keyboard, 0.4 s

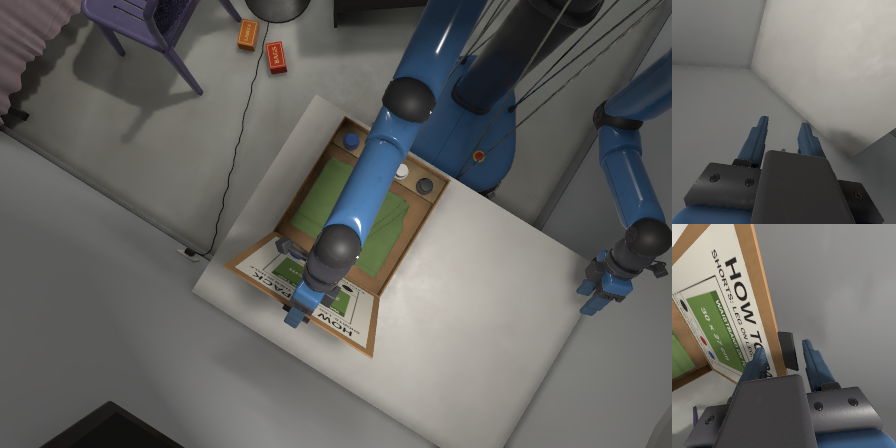R -72 976 -122, -34 75 -56, -40 -66 -64, 51. L 567 1097 -117, -15 78 -61, 20 63 75, 44. Base. Camera 1445, 0 100 5, 100 0 0

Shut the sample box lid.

R> a3 f7 s5 x3
